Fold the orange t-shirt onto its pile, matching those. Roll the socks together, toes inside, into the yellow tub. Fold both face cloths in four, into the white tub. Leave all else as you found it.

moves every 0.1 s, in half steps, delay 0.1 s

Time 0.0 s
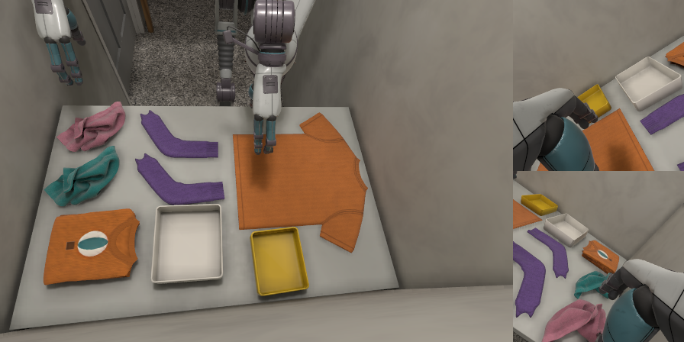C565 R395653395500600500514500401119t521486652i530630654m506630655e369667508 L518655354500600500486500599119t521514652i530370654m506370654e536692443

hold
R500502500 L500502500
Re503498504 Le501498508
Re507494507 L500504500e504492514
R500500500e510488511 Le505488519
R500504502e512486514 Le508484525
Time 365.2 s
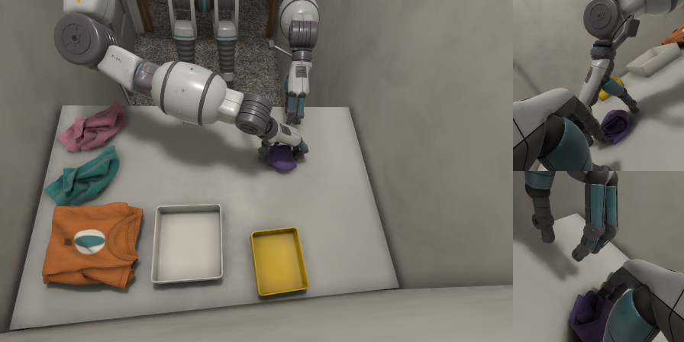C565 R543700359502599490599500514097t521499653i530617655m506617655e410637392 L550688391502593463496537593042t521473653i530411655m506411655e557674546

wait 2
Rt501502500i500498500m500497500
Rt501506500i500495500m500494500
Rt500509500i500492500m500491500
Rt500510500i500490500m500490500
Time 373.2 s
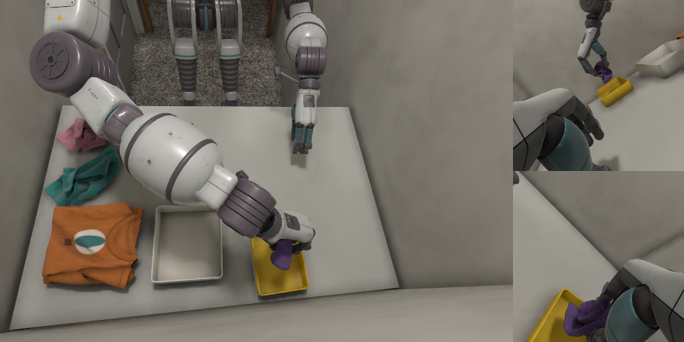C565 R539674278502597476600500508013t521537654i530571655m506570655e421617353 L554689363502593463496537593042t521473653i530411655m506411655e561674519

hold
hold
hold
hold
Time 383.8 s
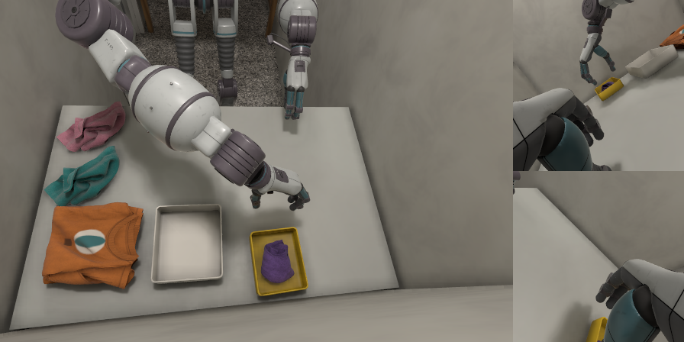C565 R534675309502598480599500512079t521508653i530607655m506608655e423617384 L549687397502592462496538592042t521473653i530411655m506411655e556674549

hold
hold
hold
hold
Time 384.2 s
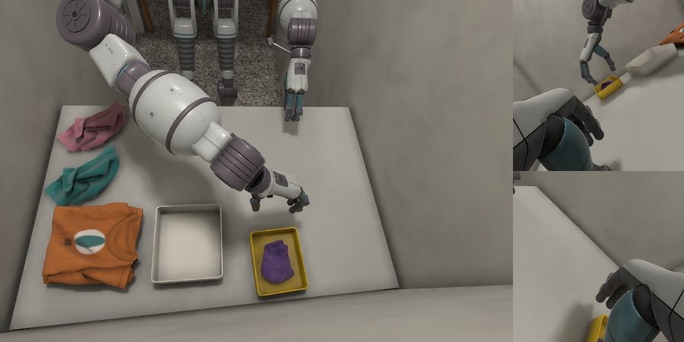C565 R534677306502598481599500512079t521508653i530607655m506608655e423617384 L549688395502593463496537593042t521473653i530411655m506411655e556674550

hold
hold
hold
hold
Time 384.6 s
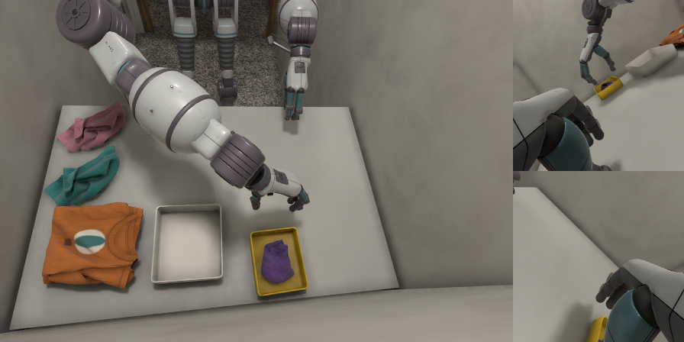C565 R534676307502598481599500512079t521508653i530607655m506608655e423617384 L549688395502593463496537593042t521473653i530411655m506411655e556674550

hold
Re503508505
Re512526514
R502502502e521540521
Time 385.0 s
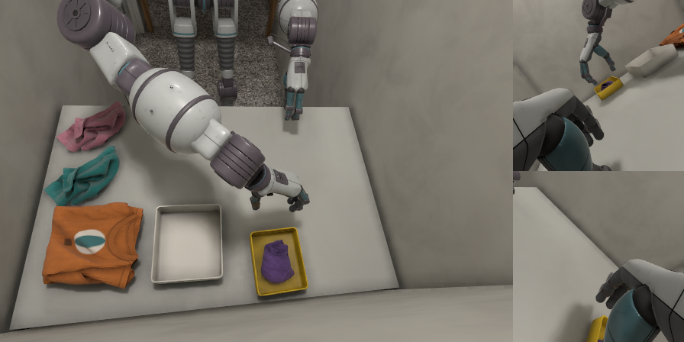C565 R534676307502598481599500512079t521508653i530607655m506608655e423617385 L549688395502593463496537593042t521473653i530411655m506411655e556674550

Re525546524
Re529544525
Re532542527
Re534538527
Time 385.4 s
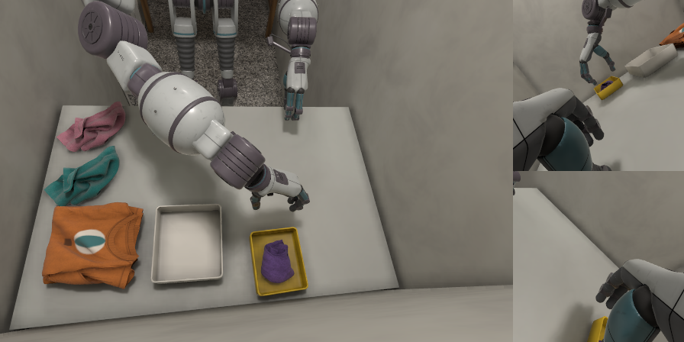C565 R534676307503598481599500512079t521508653i530607655m506608655e428626389 L549688395502593463496537593042t521473653i530411655m506411655e556674550

R502500500e538534528
Re540532528
Re542530527
R502500502e544528527
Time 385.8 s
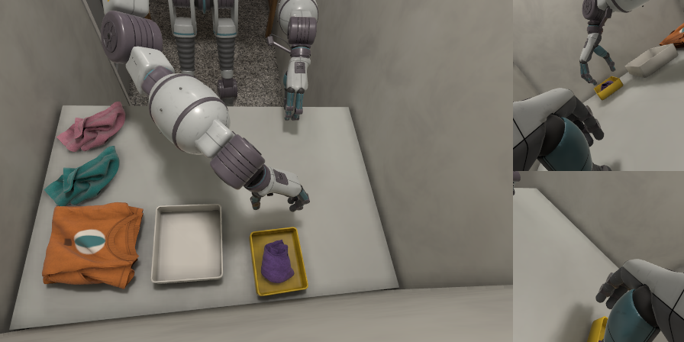C565 R534676307503598481599499512079t521508653i530607655m506608655e436633395 L549688395502593463496537593042t521473653i530411655m506411655e556674550

Re541524526
hold
hold
hold
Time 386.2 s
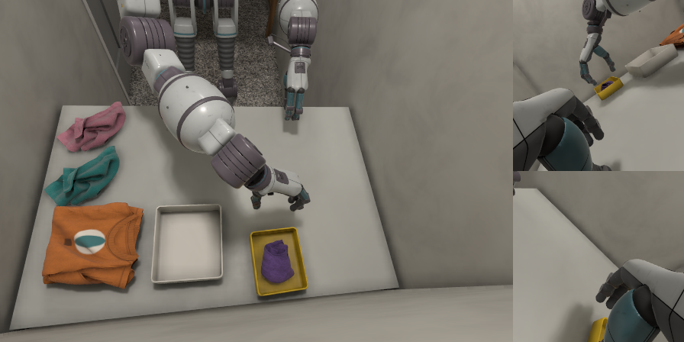C565 R534676307503598481599499512079t521508653i530608655m506608655e443638400 L549688395502593463496537593042t521473653i530411655m506411655e556674550

hold
hold
R493496505500504500500t500503500i500498500m500498500
R486494510502510498500t500506500i500495500m500494500e475516506
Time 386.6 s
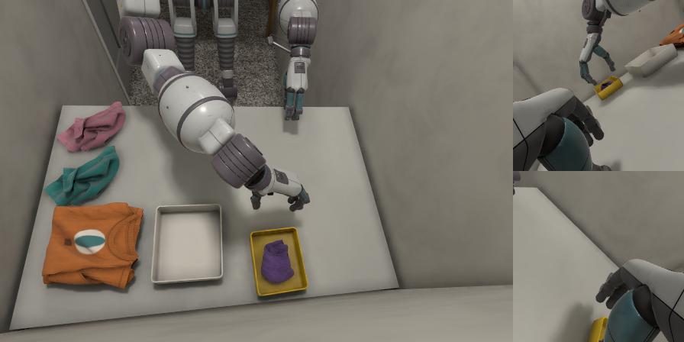C565 R534676307502598481599500512079t521508653i530607655m506608655e443638400 L549688395502593463496537593042t521473653i530411655m506411655e556674550

R480492511502514498500t500509500i500492500m500491500e465520507
R480490511502514498500t500511500i500490500m500490500e463518505
R482492513502514498500t500511500i500489500m500490500e468520509
R482492513502516498500t500510500i500489500m500489500
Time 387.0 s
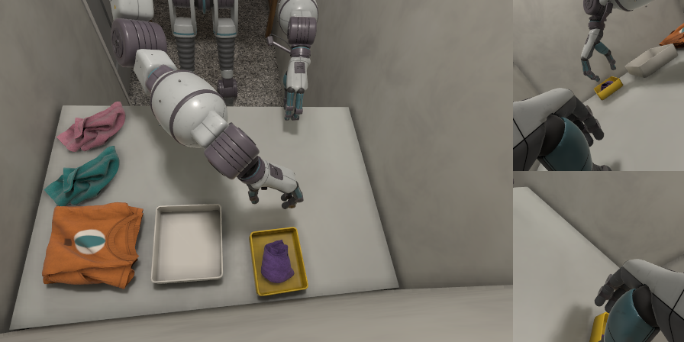C565 R530675310501598482600499502058t522519653i530597655m506597655e437641401 L549688395502593463496537593042t521473653i530411655m506411655e557674550

R480488513500516498500t500508500i500495500m500495500
R476490515502518498500t500502500i500495500m500495500e460518510
R471490516503520496500t500503500e445512504
R469486516503520496500t500503499i500496499e439508501
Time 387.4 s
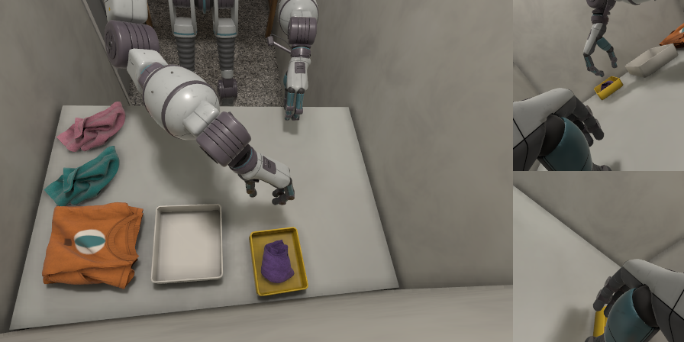C565 R526673312501598483600498492042t522527653i530589655m506589655e430646404 L549688395501593463496537593042t521473653i530411655m506411655e557674550

R467488519503520496500t500501500i500499500e448514510
R466490521503522496500t500501500
R464488521503526496500
R460486522505526497500
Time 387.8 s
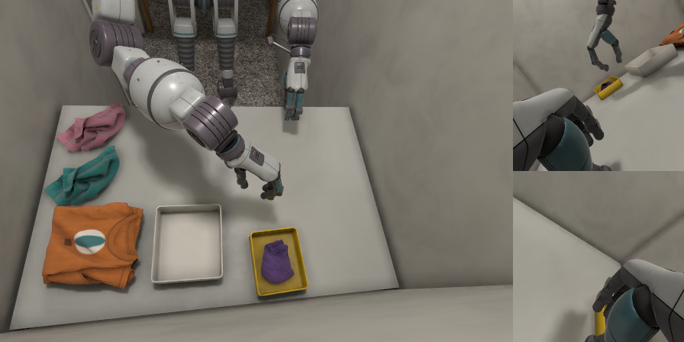C565 R520670316501599484597496477037t522529653i530586655m506587655e420649406 L549688395501593463496537593042t521473653i530411655m506411655e557674550

R454488523505528497500
R452488523503530496500
R448490524503532496500
R447490528505532497500
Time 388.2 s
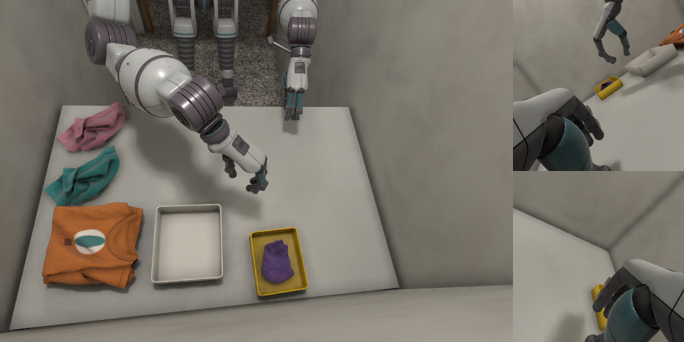C565 R509667322501599487589493455037t522529653i530587655m506587655e412655412 L549688395501593463496537593042t521473653i530411655m506411655e557674550

R443492530503534496500
R439494531501536496500
R434494533499536496500
R428494534497536495500
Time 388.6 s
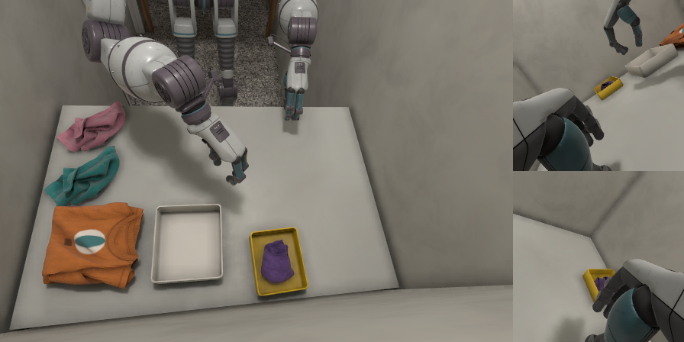C565 R499666327501599488577491437037t522529653i530587655m506587655e405662421 L549688395501593463496537593042t521473653i530411655m506411655e557674550

R424496535497538495500
R422498537497538495500
R420496536497538495500
R418496536497540495500
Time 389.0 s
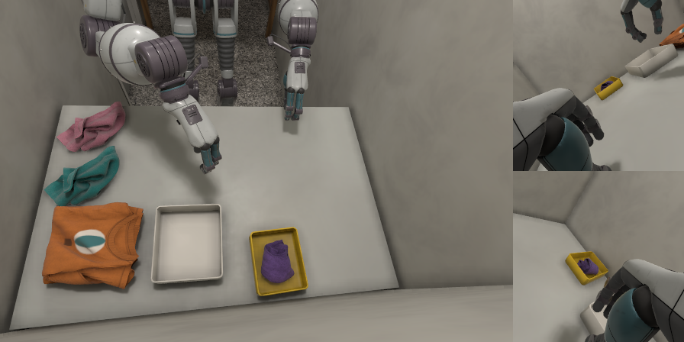C565 R481664335502599485554486417037t522529653i530587655m506587655e397669434 L549688395501593463496537593042t521473653i530411655m506411655e557674550

R416498536497540495500
R416500534496540497500
R416498532496538497500
R421498528496538497500
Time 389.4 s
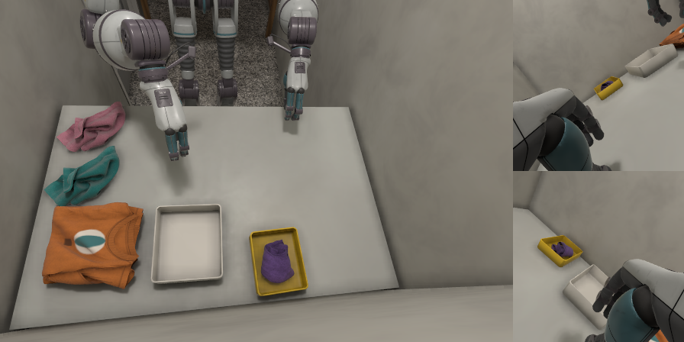C565 R464664342502598482528482406037t522529653i530587655m506587655e391674448 L549688395501593463496537593042t521473653i530411655m506411655e557674550

R423500525499536496500
R426502521499536496500
R431502518498536498500
R435502516500534500500
